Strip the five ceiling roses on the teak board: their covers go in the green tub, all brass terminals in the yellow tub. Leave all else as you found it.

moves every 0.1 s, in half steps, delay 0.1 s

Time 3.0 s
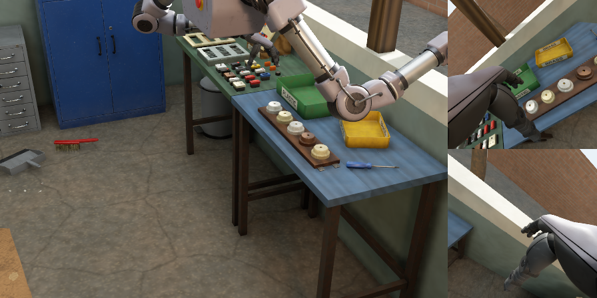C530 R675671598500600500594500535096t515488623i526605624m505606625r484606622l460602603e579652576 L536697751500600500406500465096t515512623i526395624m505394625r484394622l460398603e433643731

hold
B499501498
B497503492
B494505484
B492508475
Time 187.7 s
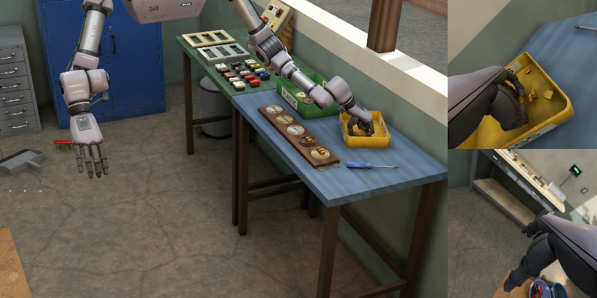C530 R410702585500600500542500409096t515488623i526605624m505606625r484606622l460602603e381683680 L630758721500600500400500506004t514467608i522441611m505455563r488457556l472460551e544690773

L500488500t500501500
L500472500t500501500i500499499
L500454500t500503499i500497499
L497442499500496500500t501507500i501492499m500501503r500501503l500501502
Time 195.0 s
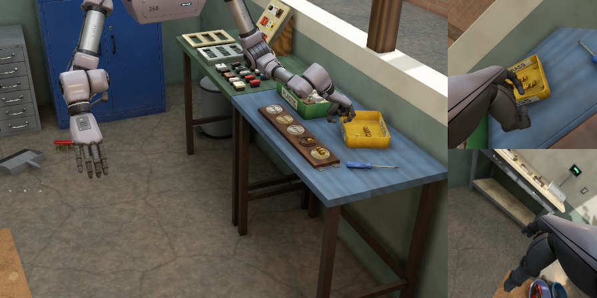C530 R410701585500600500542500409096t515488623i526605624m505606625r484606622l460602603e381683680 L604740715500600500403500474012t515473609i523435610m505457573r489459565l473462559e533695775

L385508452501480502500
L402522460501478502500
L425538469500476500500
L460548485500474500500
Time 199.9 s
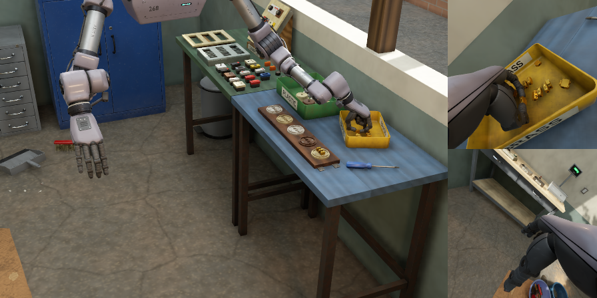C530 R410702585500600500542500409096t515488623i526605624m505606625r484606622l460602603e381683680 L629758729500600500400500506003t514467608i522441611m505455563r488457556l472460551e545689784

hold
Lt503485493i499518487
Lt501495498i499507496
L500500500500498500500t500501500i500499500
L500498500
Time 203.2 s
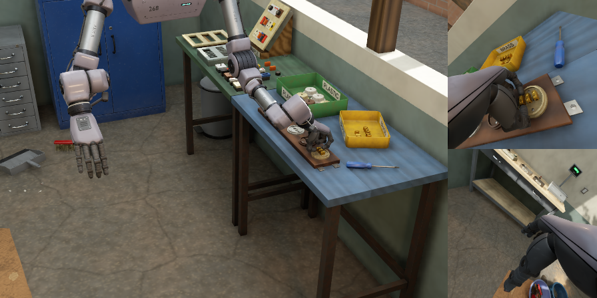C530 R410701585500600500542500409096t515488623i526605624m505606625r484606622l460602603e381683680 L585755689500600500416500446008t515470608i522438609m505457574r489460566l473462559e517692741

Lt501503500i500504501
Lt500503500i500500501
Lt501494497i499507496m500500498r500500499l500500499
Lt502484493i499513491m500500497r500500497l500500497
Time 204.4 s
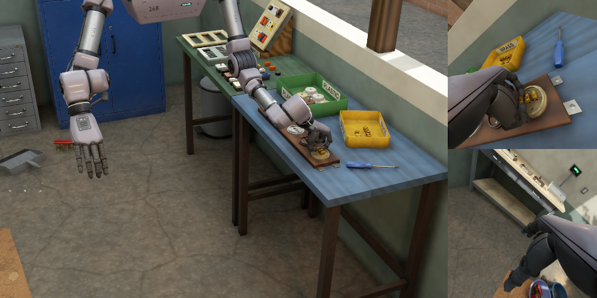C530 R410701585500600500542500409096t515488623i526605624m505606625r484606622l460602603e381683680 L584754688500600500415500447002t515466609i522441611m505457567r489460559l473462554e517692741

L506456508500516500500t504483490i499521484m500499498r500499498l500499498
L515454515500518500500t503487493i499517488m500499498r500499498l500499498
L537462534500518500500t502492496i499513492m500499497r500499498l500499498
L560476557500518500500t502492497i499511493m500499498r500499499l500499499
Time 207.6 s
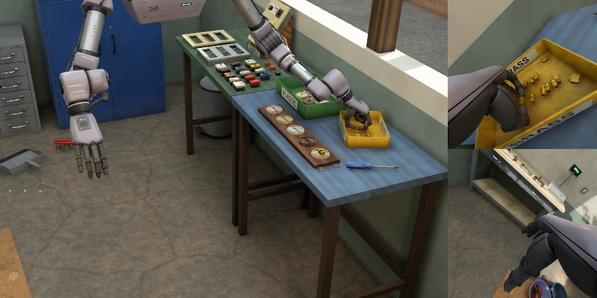C530 R410701585500600500542500409096t515488623i526605624m505606625r484606622l460602603e381683680 L629756734500600500400500505008t515470608i522440610m505455562r488457556l472460550e545688788

L498442496498496501500t501504500i501494500m500501505r500502504l500501504
L483436481500482500500m500502508r500501505
L465442461500470500500t500499500m500501508r500501505l500501504
L442462432500468500500t500499500m500500506r500501505l500501504
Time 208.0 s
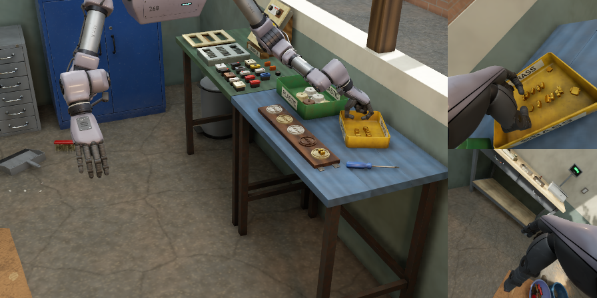C530 R410702586500600500542500409096t515488623i526605624m505606625r484606622l460602603e381683680 L627744732500600500400500496013t515474608i523434610m505457568r488458560l472461554e547687792

L426486417501472502500m500500504r500501505l500501504
L417498410501476502500i500501500r500501504l500501504
L419500409500482500500m500500502r500501502l500501502
L419500409500484500500
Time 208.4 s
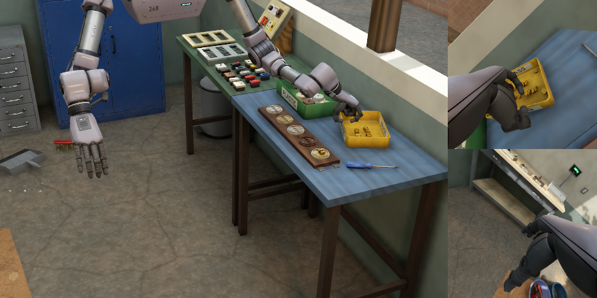C530 R410701585500600500542500409096t515488623i526605624m505606625r484606622l460602603e381683680 L611741714500600500403500476012t515473608i523434610m505457573r489459565l473462559e537693775

L419502409500484500500
L419504409500484500500
L423508414501484502500
L437524431501482502500
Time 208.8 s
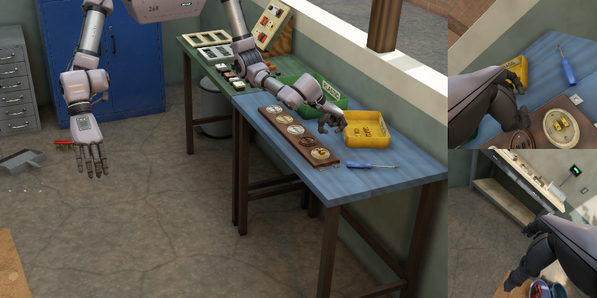C530 R410701585500600500542500409096t515488623i526605624m505606625r484606622l460602603e381683680 L594741694500600500407500465012t515473608i523435610m505457574r489460566l473462559e523695754

L454540450500480500500
L476550476500478500500
L494548492500476500500
L502536499500484500500
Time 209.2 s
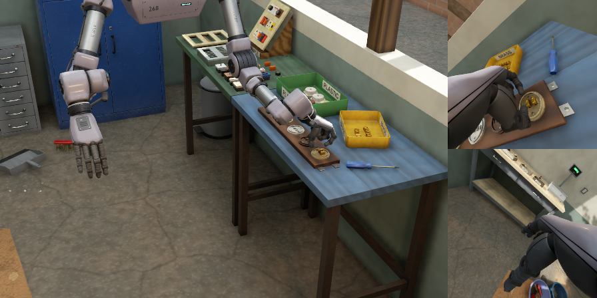C530 R410701585500600500542500409096t515488623i526605624m505606625r484606622l460602603e381683680 L586750685500600500413500450012t515473608i523435610m505457574r489460566l473462559e517691740

L500524500
hold
hold
L502500499
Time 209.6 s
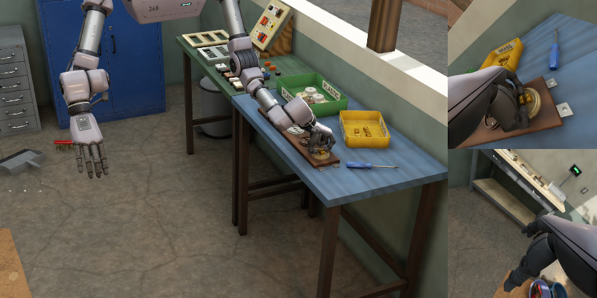C530 R410702585500600500542500409096t515488623i526605624m505606625r484606622l460602603e381683680 L586754685500600500416500446012t515473608i523435610m505457574r489460566l473462559e518690737

hold
L501500502
hold
Lt500499500i500502500
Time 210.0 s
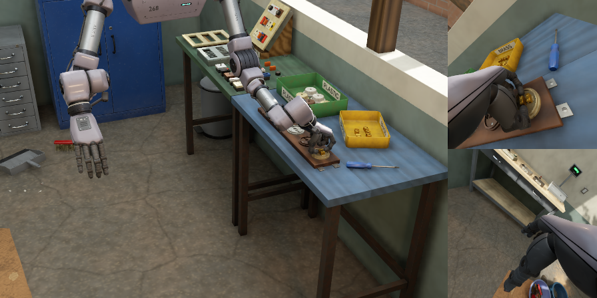C530 R410702585500600500542500409096t515488623i526605624m505606625r484606622l460602603e381683680 L586754685500600500416500446012t515473608i523435610m505457574r489460566l473462559e519690737

L500504500t500495500i499505500
L500508500
L500506500i499505500
L500504500t500502500i499505500
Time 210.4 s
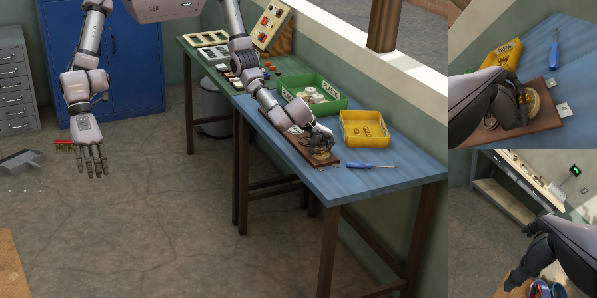C530 R410701585500600500542500409096t515488623i526605624m505606625r484606622l460602603e381683680 L586755685500600500416500446006t515470608i522440609m505457574r489460566l473462559e519690737

Li500502500
L498504501t501493497i499506496m500500498r500500499l500500499
Lt503483492i499513491m500500497r500500497l500500497
Lt504477488i499518487m500500497
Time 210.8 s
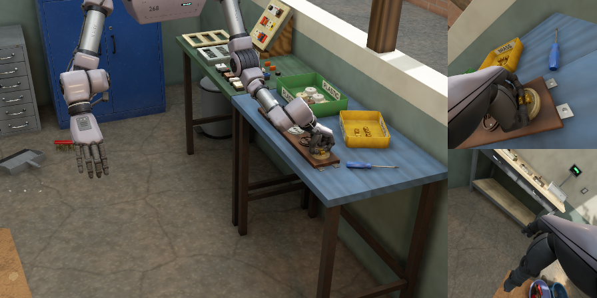C530 R410702585500600500542500409096t515488623i526605624m505606625r484606622l460602603e381683680 L586755685500600500416500446005t515470608i522443608m505456573r489460565l473462559e519689737

Lt504479490m500500497r500500497l500500498
Lt504478489i499519487m500500497r500500497l500500498
L498498501m500500497l500500498
L498494501m500500497r500500497l500500498
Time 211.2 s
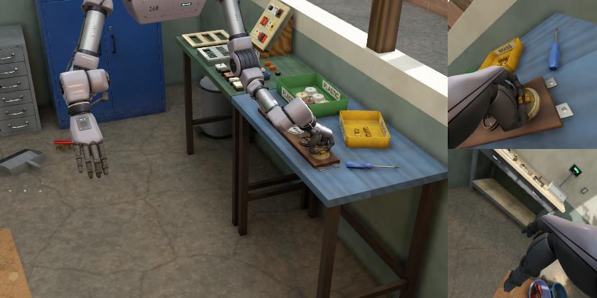C530 R410701585500600500542500409096t515488623i526605624m505606625r484606622l460602603e381683680 L586755685501600500416501446003t515467608i522443609m505456569r489460561l473462555e519689737

L500488500i498520487m500500497l500499498
L500482500i498521486m500500497r500499497l500499498
L500470500500506500500
L501462502500512500500m500499497r500499498l500499498
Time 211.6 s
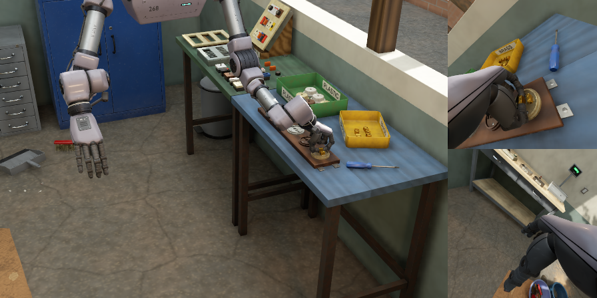C530 R410701585500600500542500409096t515488623i526605624m505606625r484606622l460602603e381683680 L586751685500600500415500448001t512466608i522443610m505456565r488459557l473461553e518690738

L507458510500516500500
L518452521500518500500
L537462545500518500500r500498499l500499499
L556478567500516500500
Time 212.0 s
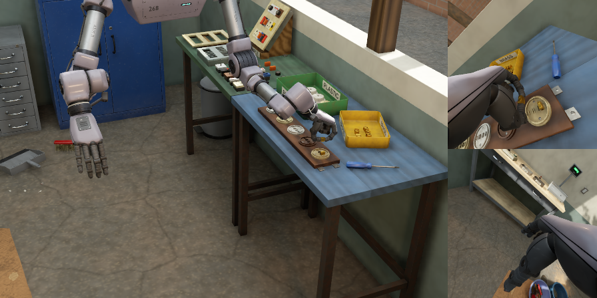C530 R410701585500600500542500409096t515488623i526605624m505606625r484606622l460602603e381683680 L590742690500600500409500459001t512466607i522443610m505455563r488458556l472460551e519694747

L570490585500516500500
L578496593500516500500
L578500593500516500500
L578500593500518500500
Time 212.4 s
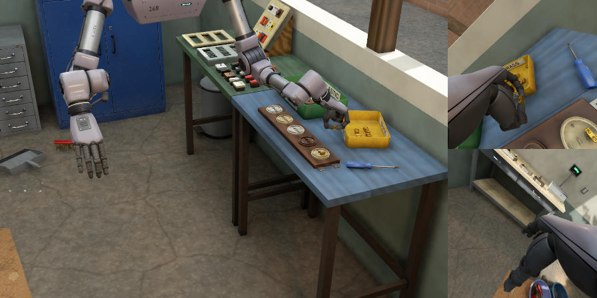C530 R410702585500600500542500409096t515488623i526605624m505606625r484606622l460602603e381683680 L603741707500600500405500469001t512466607i522443610m505455563r488457555l472460550e527696761

L579500594500518500500
L576500593500518500500
L576504593500526500500
L571512587500534500500
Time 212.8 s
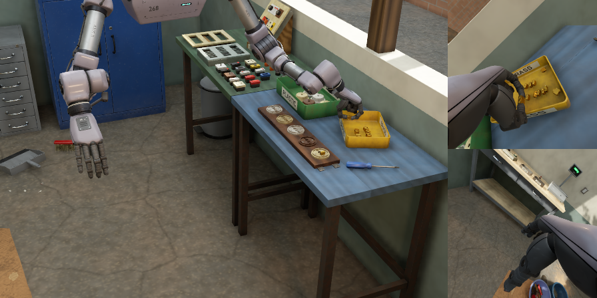C530 R410701585500600500542500409096t515488623i526605624m505606625r484606622l460602603e381683680 L620741727500600500402500483001t512466607i522443610m505455563r488457555l472460550e541692783

L551536563499534498500
L531558537497528499500t508481489i498521484
L510564513498514501500
L501554502500504500500
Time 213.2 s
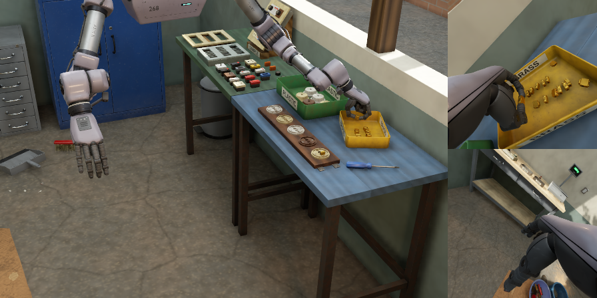C530 R410702585500600500542500409096t515488623i526605624m505606625r484606622l460602603e381683680 L630750739500600500400500505002t512466607i522443609m505455563r488457555l472460550e548685797

L499540498
L497524499
L497512499
hold
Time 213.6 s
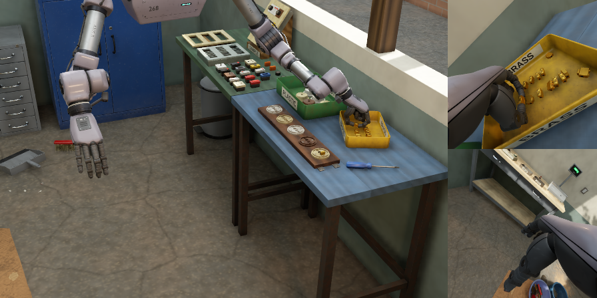C530 R410701585500600500542500409096t515488623i526605624m505606625r484606622l460602603e381683680 L630757739500600500400500506002t513467607i522443609m505455563r488457555l472460550e546687793

L498504501
hold
hold
hold
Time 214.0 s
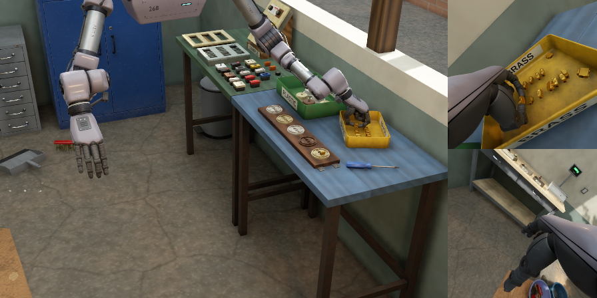C530 R410702585500600500542500409096t515488623i526605624m505606625r484606622l460602603e381683680 L630757738500600500400500506002t513467607i522443609m505455563r488457555l472460550e546687793

hold
L498502501t507484492i499515490
L498498501t502494498i499506497
L498498501500498500500t499500500i500501500
L500496500500498500500t499500500i500500499
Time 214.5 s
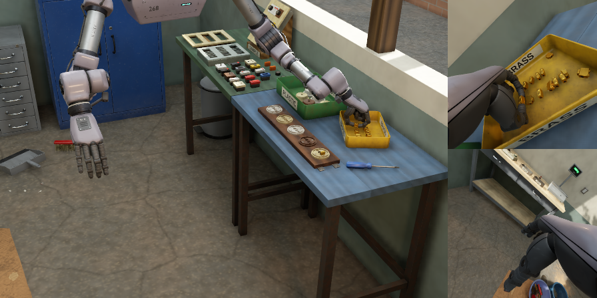C530 R410702585500600500542500409096t515488623i526605624m505606625r484606622l460602603e381683680 L630757739500600500400500506003t513467608i522443609m505455563r488457555l472460550e546687793

L500490500t500500499i500500499
L500478500t501500499i500499499
L500458500t501502500i500498500
L498442496500496500500t502506500i501493500m500501503r500501503l500501503
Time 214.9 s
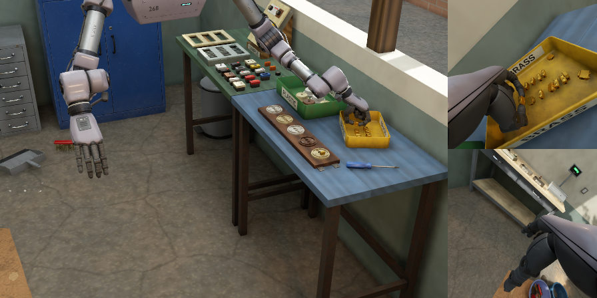C530 R410701585500600500542500409096t515488623i526605624m505606625r484606622l460602603e381683680 L630754739500600500400500505006t512469607i522441609m505455563r488457555l472460550e547686796

L482438475500484500500t503506500i501492500m500501507r500503506l501502505
L462444449501470502500t502502500i500496500m500502507r500503507l501502506
L441466421501466502500t501499501m500500506r500501506l500501505
L429488402500470500500i500501501m500500504r500500504l500501504
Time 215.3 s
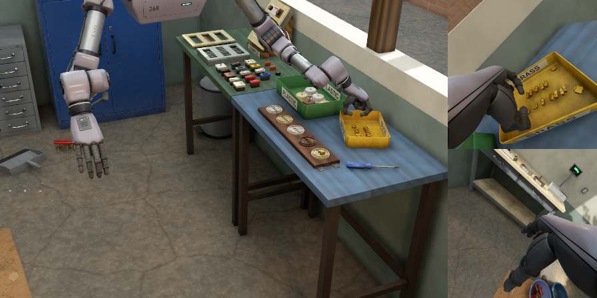C530 R410702586500600500542500409096t515488623i526605624m505606625r484606622l460602603e381683680 L626742734500600500400500493014t515475608i523434609m505457569r489460561l473462555e547686794

L421500395500478500500m500499503r500500503
L421500395501482502500l500500501
L422500397501484502500m500500501
L422500397500484500500
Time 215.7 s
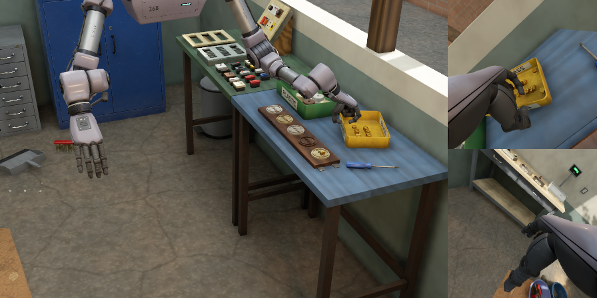C530 R410701585500600500542500409096t515488623i526605624m505606625r484606622l460602603e381683680 L610741713500600500403500475012t515473609i523435610m505456573r489460566l473463559e534695771

L424502400500484500500
L426506401500482500500
L437520416500482500500
L451536432500480500500
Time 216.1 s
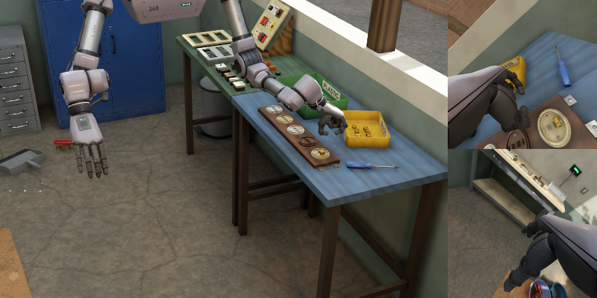C530 R410701585500600500542500409096t515488623i526605624m505606625r484606622l460602603e381683680 L594741691500600500407500463012t515473609i523435610m505457574r489460566l473462559e522694748

L474548466500476500500
L493552488500476500500
L501540502500484500500
L499526503
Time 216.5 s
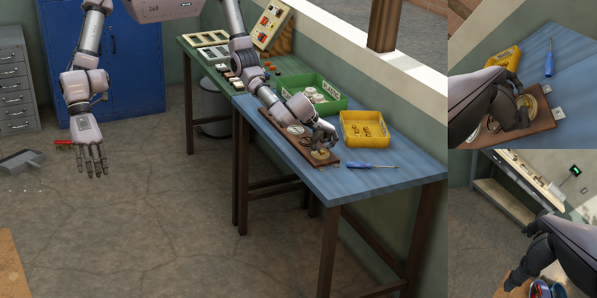C530 R410702585500600500542500409096t515488623i526605624m505606625r484606622l460602603e381683680 L587752681500600500415500447012t515473609i523435610m505457574r489460566l473462559e520687734

L499512503
L500504500
hold
hold
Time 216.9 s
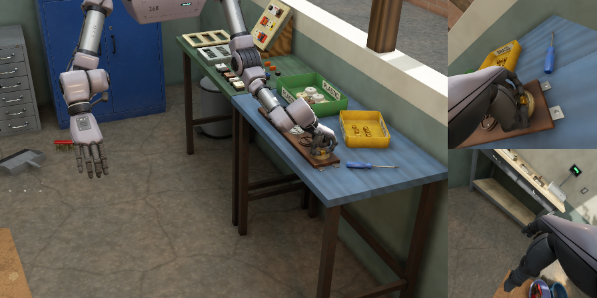C530 R410702585500600500542500409096t515488623i526605624m505606625r484606622l460602603e381683680 L587754682500600500416500446012t515473609i523435610m505457574r489460566l473462559e520687733

L500504500t501499500i500502500
L500508500t500495500i499505500
L500508500
Li499505500
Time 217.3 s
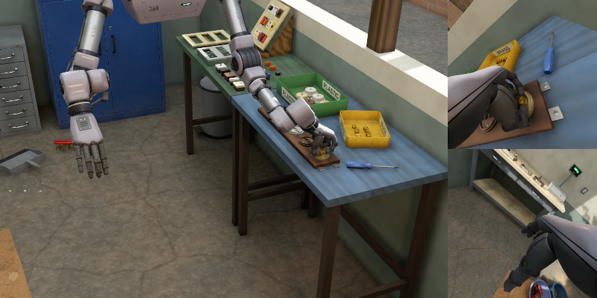C530 R410701585500600500542500409096t515488623i526605624m505606625r484606622l460602603e381683680 L587754681500600500416500446008t515471608i522438609m505457574r489460566l473462559e520687733

Lt501503500i500505500
Li500502500
Lt502493497i500506496m500500499r500500499l500500499
Lt502483493i499512492m500500497r500500497l500500498
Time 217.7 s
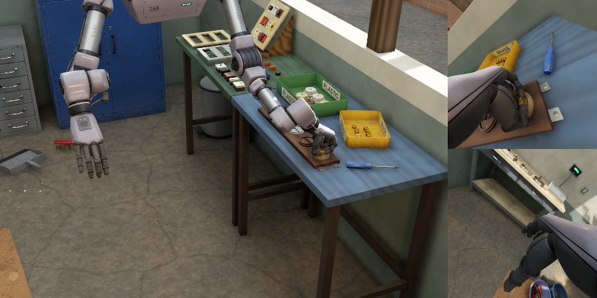C530 R410702585500600500542500409096t515488623i526605624m505606625r484606622l460602603e381683680 L588754681500600500416500446007t515472608i522442609m505457574r489460566l473462559e520686733

L496506502t503477489i499517488l500500497
Lt503479490m500500497r500500497
L496500502t503478490i498519488m500500497r500500497l500500498
L496496502m500500497l500500498
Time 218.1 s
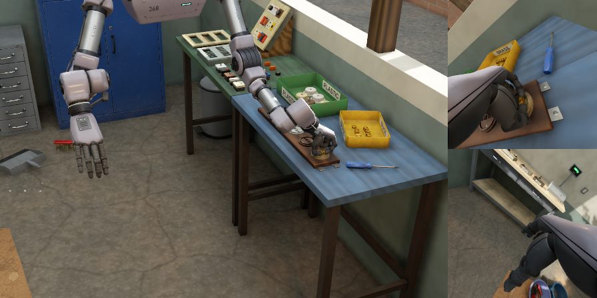C530 R410702585500600500542500409096t515488623i526605624m505606625r484606622l460602603e381683680 L587755681501600500416500446004t515469607i522442609m505457570r489460562l473462556e520686733

L497490503i498520487m500500497r500500497l500500498
L499484503501502502500
L499472503500506500500i498521484m500500497r500499497l500499498
L502458505500512500500
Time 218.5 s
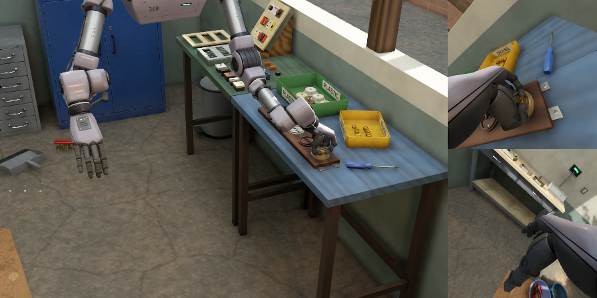C530 R410701585500600500542500409096t515488623i526605624m505606625r484606622l460602603e381683680 L587753681499600500415500447002t515466608i522441612m505457567r489460559l473462554e520687733

L510444513500516500500i498522482m500500497r500499498l500499498
L520444526500518500500t505477487i498525482m500499498r500499499
L537466556500516500500
L558482582500516500500t506476486m500499499r500499499l500499499
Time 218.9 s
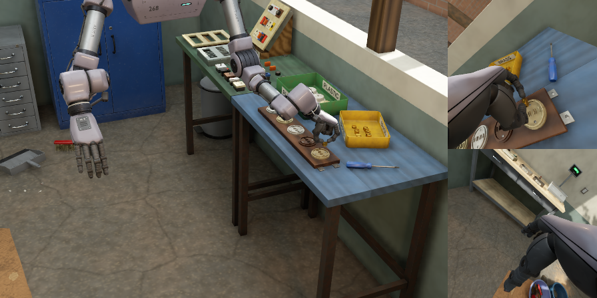C530 R410701585500600500542500409096t515488623i526605624m505606625r484606622l460602603e381683680 L590743686500600500410500457003t513467610i522442610m505456563r488458557l473461552e519691740

L570494596500516500500
L575496602500516500500t507474483i498522484l500499499
L574500605500518500500
L574500605500518500500
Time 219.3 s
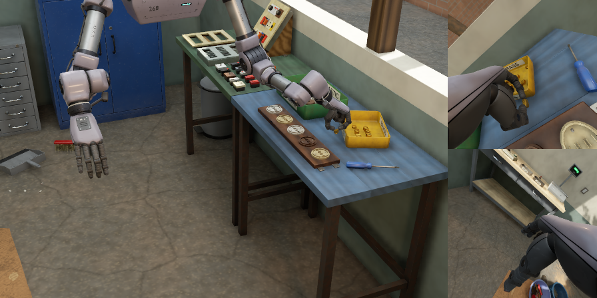C530 R410701585500600500542500409096t515488623i526605624m505606625r484606622l460602603e381683680 L605741706500600500405500468004t513469611i522444610m505455563r488457556l472460551e528695760

L574500603500518500500
L575500602500520500500
L573502601500528500500
L571510598500536500500
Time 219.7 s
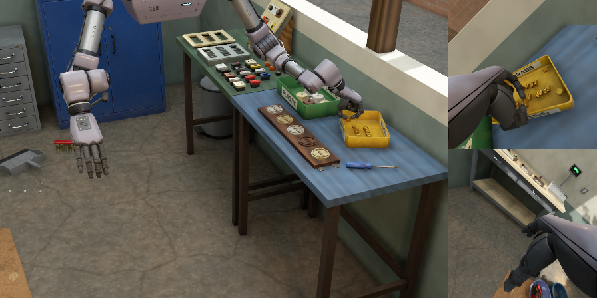C530 R410701585500600500542500409096t515488623i526605624m505606625r484606622l460602603e381683680 L621741729499600500401499483004t513469611i522444610m505455563r488457556l472460550e542691785

L552534573499532498500
L533560545499524498500t507473481i498520485
L512568519498514501500
L502560504
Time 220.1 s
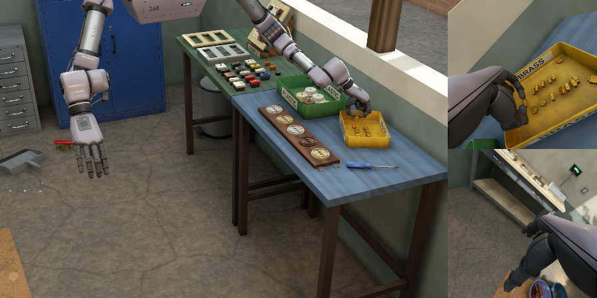C530 R410702585500600500542500409096t515488623i526605624m505606625r484606622l460602603e381683680 L631750743500600500400500505004t513469611i522444610m505455563r488457556l472460550e549683801

L499542498
L497530499
L491530504t508474484i498521485
hold
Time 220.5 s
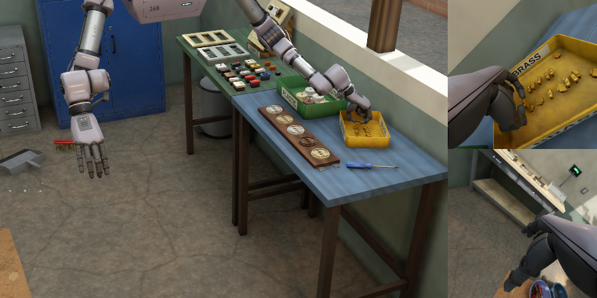C530 R411702585500600500542500409096t515488623i526605624m505606625r484606622l460602603e381683680 L633755742500600499400500506004t511468608i522443610m505455563r488457556l472460550e548685797

Lt508476488
hold
Lt506481492i499518489
L485522506t502493498i499507497
L485516506t500501500i500500501
